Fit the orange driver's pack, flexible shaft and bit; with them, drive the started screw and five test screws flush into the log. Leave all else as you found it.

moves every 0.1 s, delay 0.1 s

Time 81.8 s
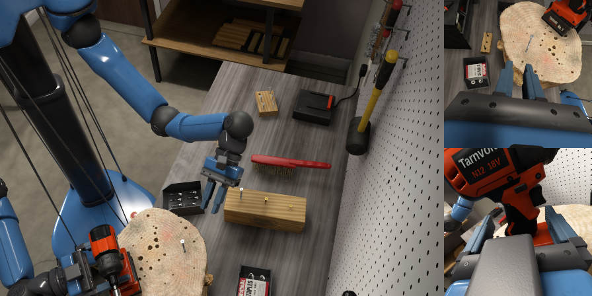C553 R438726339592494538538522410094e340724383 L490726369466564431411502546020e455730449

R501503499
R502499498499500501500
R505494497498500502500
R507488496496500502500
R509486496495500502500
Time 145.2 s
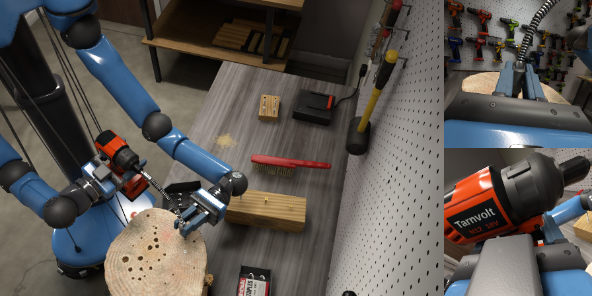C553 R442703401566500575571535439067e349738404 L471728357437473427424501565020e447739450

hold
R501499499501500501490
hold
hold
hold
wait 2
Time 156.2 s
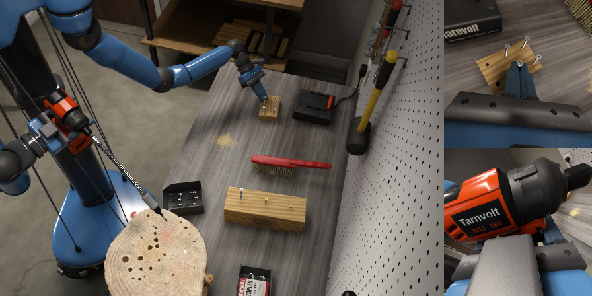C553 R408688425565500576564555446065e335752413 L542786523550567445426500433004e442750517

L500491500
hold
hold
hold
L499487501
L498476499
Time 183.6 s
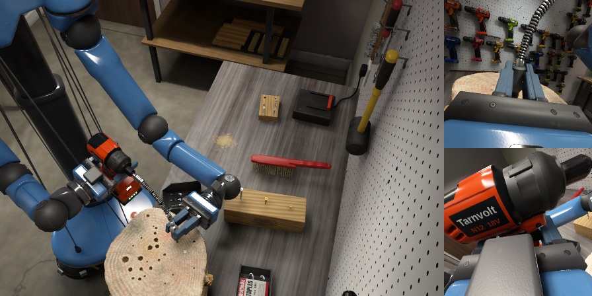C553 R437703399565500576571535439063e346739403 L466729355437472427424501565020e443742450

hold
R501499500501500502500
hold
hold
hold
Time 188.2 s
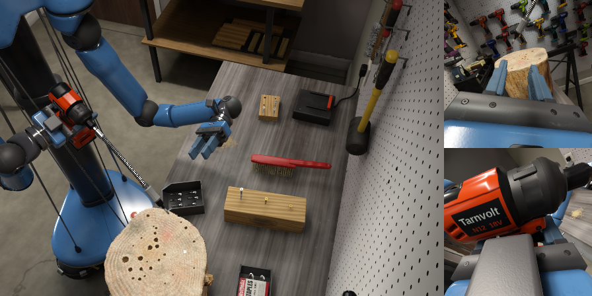C553 R409689430565500576563555445065e335753416 L482732418459492409418547533037e431760485

L523518540509486507500
L523518539509486508500
L523518539509485508500
L522518540509486507500
L522518541509486507500
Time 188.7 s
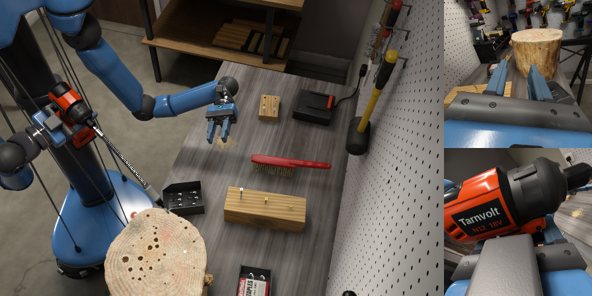C553 R409689431565500576563555445065e335753416 L496743439486505401406530515037e427762493

L522518541509486508500
L521517541509485508500
L521517541510485507500
L521518540510486507500
L521518541509486508500
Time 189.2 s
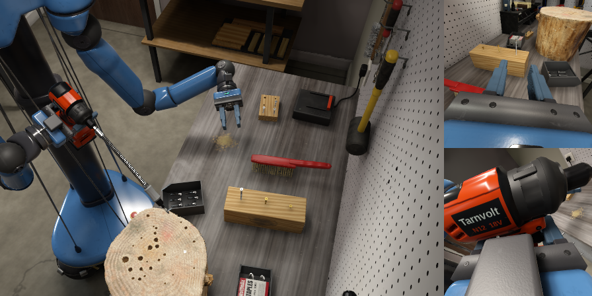C553 R409689431565500576563555445065e335753416 L508753462511522403402516492037e427761500

L520518542508485508500
L520517542509485507500
L520517542509486507500
L519517542509486508500
L519517543509485508500
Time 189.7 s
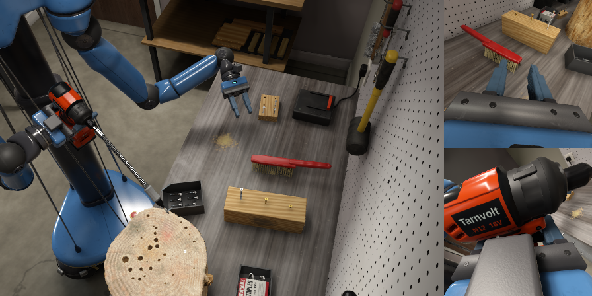C553 R409689431565500576563555445065e335753416 L520763484532540414406505468037e430760506

L518518543509485507500
L518517543509485507500
L518517543509485507483
L518518541509486507500
L516521536508487507500
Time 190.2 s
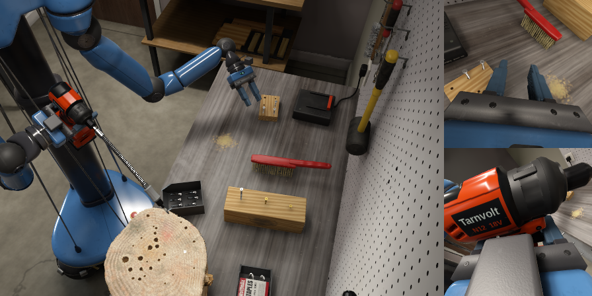C553 R409689431565500576563555445065e335753416 L531773508546559433418500443037e434756511

L512524520506492504500
L507524503503497501500
L503515497
L500505499
hold
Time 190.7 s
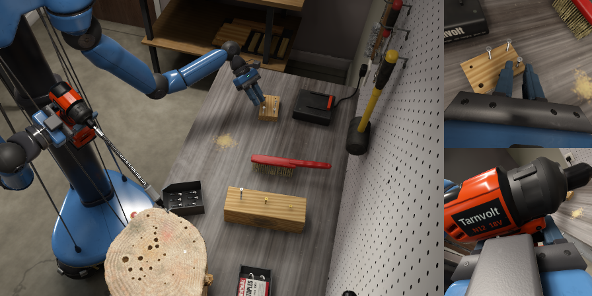C553 R409689431565500576563555445065e335753416 L537785517549567445426500433020e437755513

hold
hold
hold
hold
L500501499
L501504498
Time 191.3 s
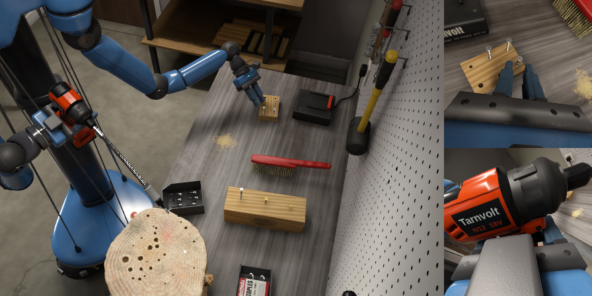C553 R409689431565500576563555445065e335753416 L537785517550567445426500433020e437755513

L503506497
L504508496
L504508495
L503508495
L503506497
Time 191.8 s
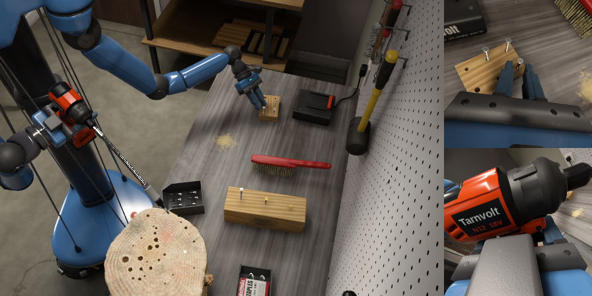C553 R409689431565500576563555445065e335753416 L538789515550567445426500433020e438755512

L502505498
hold
hold
L499499501499499500479
hold
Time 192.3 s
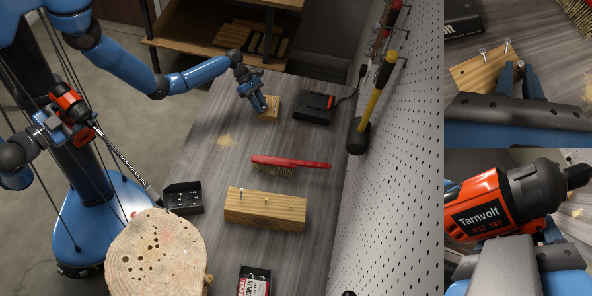C553 R409689431565500576563555445065e335753416 L540791513550567445426500433020e438754512

L499499500500500500500
hold
hold
hold
hold
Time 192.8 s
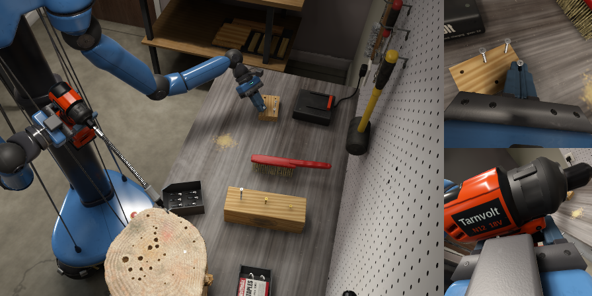C553 R409689431565500576563555445065e335753416 L540791513550567445426500433004e438754511

L500495501
L500490501
L500486500
L500485500
L500486500
L499489500
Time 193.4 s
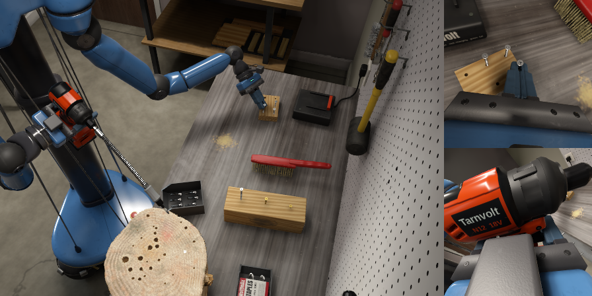C553 R409689431565500576563555445065e335753416 L540786513550567445426500433003e438754512

L499493500
hold
hold
hold
L499488501
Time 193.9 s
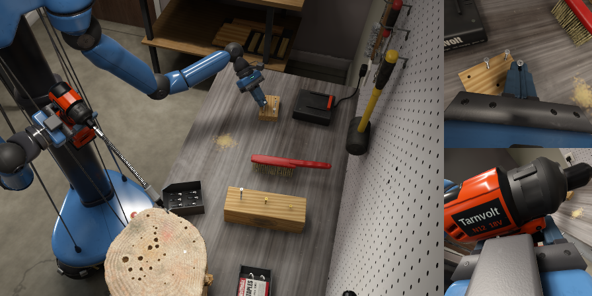C553 R409689431565500576563555445065e335753416 L540783513550567445426500433003e439754512

L499477499
L499473487500503500500
L498476472499507500500
L497481458499510500500
L496486449499512501500
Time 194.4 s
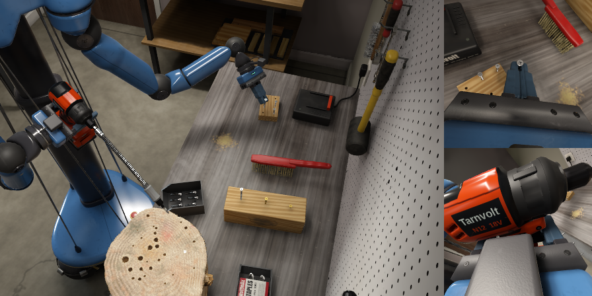C553 R409689431565500576563555445065e335753416 L539772505546567441422499438003e440753510

L495488447499513501500
L494487447498513500500
L493487447498513500500
L491486448499512500500
L490486449499512500500
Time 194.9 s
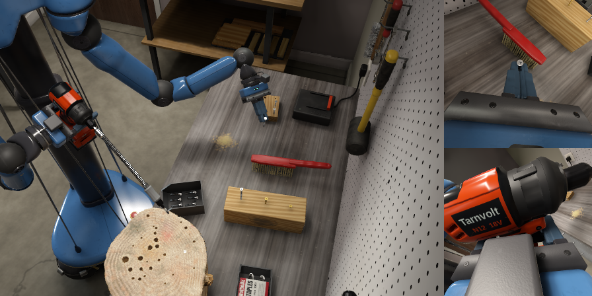C553 R409689431565500576563555445065e335753416 L536765475530566431409497458003e444753502

L488486449499512500500
L487485449499512500500
L485484450499512500500
L484483451498512499500
L482483452498512499500
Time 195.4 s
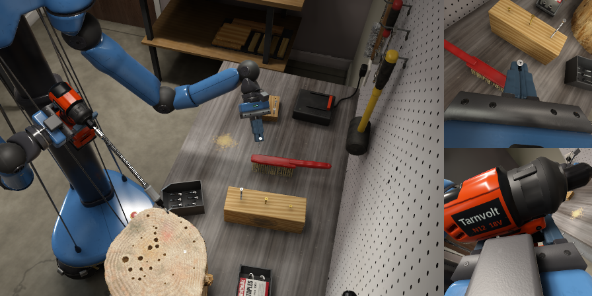C553 R409689431565500576563555445065e335753416 L529758446514565425402497480003e447751492

L480483452499511500500
L479482453499511500500
L477482454499511499500
L475482455499511499500
L474483456499511499500
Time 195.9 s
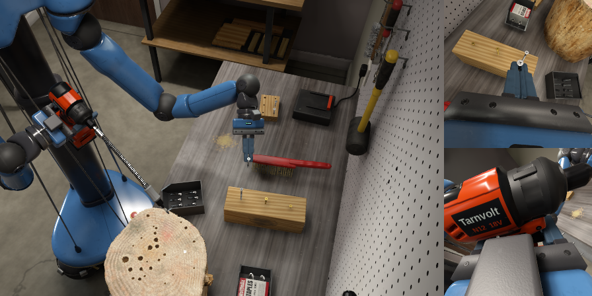C553 R409689431565500576563555445065e335753416 L518749420498564423400498501003e450749481

L473484457499511499500
L470486457499511499500
L468488457500511500500
L467488458500510500500
L467488460499510500500
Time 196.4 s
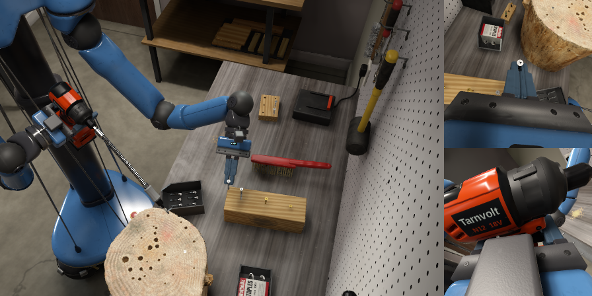C553 R409689431565500576563555445065e335753416 L502741396483564425402499522003e450746469

L465488461499510499500
R499498501 L464487462500510499500
R500500500 L463487463500509500500
R502502498 L462490464499509500500
R504503497 L462495465499509500500
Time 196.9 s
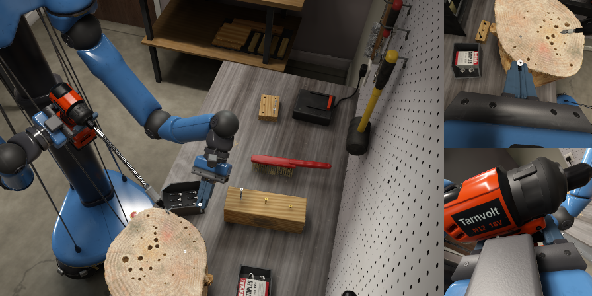C553 R409689430565500576563555445065e335753417 L482735374470564429408500539003e447743456

R504504496 L465499468500508500500
R505503496 L477505481
R505504496 L490510494500502500500
R504503498 L498510501
R503502499 L500508502
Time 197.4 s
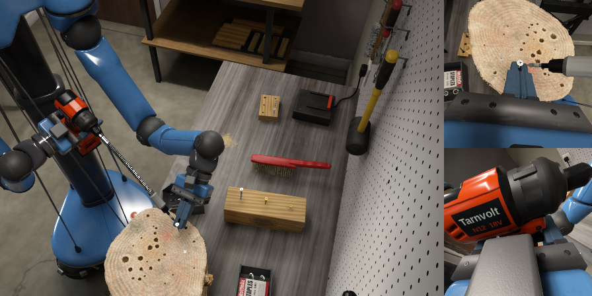C553 R412693427565500576563555445065e334754417 L469738363463564432412500548003e442742449

R501500500 L500504502
hold
hold
hold
R499497501498500500500 L499499501
